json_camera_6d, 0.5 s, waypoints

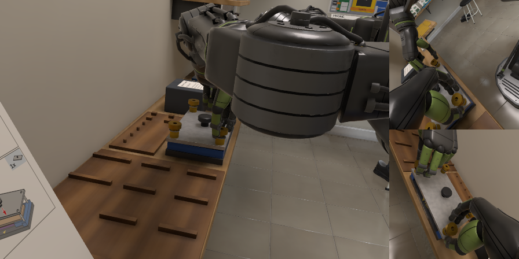R 90 -60 895, -8 93 36, -93 7 -37, 33, tips 15 23 124, 24 70 126, 6 71 125, -10 41 66, -22 39 60. L 53 -4 726, -10 93 34, -43 27 -86, 32, tips 15 -24 125, 24 -70 126, 6 -70 125, -10 -40 66, -21 -39 59. Base. Camera 327, 10 -93 -35
{"right": {"position": [0.090, -0.060, 0.895], "rotation": [0.368, 0.363, -0.856, -0.926, 0.066, -0.371], "gripper": 0.033, "thumb": [0.015, 0.023, 0.124], "index": [0.024, 0.070, 0.126], "middle": [0.006, 0.071, 0.125], "ring": [-0.010, 0.041, 0.066], "little": [-0.022, 0.039, 0.060]}, "left": {"position": [0.053, -0.004, 0.726], "rotation": [0.897, 0.232, -0.377, -0.432, 0.273, -0.860], "gripper": 0.032, "thumb": [0.015, -0.024, 0.125], "index": [0.024, -0.070, 0.126], "middle": [0.006, -0.070, 0.125], "ring": [-0.010, -0.040, 0.066], "little": [-0.021, -0.039, 0.059]}, "base": [0.000, 0.000, 0.000]}

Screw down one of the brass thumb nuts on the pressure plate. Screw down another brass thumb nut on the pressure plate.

{"right": {"position": [0.089, -0.062, 0.893], "rotation": [0.891, 0.232, -0.390, -0.446, 0.286, -0.848], "gripper": 0.033, "thumb": [0.015, 0.023, 0.124], "index": [0.024, 0.070, 0.126], "middle": [0.006, 0.071, 0.125], "ring": [-0.010, 0.040, 0.065], "little": [-0.021, 0.039, 0.060]}, "left": {"position": [0.053, -0.004, 0.725], "rotation": [0.957, -0.013, 0.291, 0.276, 0.357, -0.892], "gripper": 0.032, "thumb": [0.015, -0.024, 0.125], "index": [0.024, -0.071, 0.126], "middle": [0.006, -0.070, 0.125], "ring": [-0.010, -0.040, 0.066], "little": [-0.021, -0.039, 0.059]}, "base": [0.000, 0.000, 0.000]}
